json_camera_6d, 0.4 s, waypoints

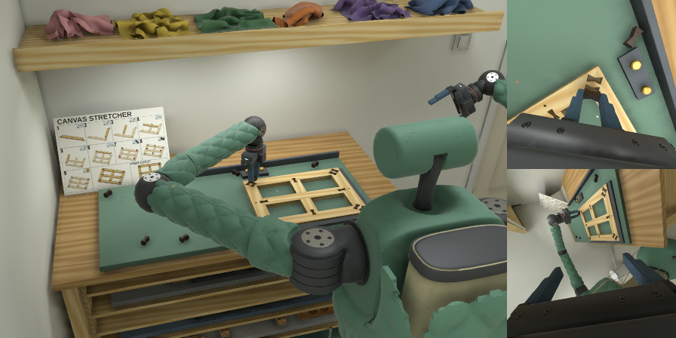R 648 -190 1776, -85 52 12, 50 71 49, 110. L 0 26 1941, -1 84 54, 50 -47 73, 29. Base. Camera 1168, 0 -84 -55
{"right": {"position": [0.648, -0.190, 1.776], "rotation": [-0.175, -0.476, 0.862, 0.504, 0.709, 0.494], "gripper": 0.110}, "left": {"position": [0.000, 0.026, 1.941], "rotation": [-0.865, -0.279, 0.416, 0.501, -0.468, 0.728], "gripper": 0.029}, "base": [0.000, 0.000, 0.000]}

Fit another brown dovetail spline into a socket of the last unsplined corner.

{"right": {"position": [0.648, -0.190, 1.776], "rotation": [-0.175, -0.476, 0.862, 0.503, 0.709, 0.494], "gripper": 0.110}, "left": {"position": [0.000, 0.041, 1.952], "rotation": [-0.861, -0.283, 0.423, 0.509, -0.468, 0.723], "gripper": 0.018}, "base": [0.000, 0.000, 0.000]}
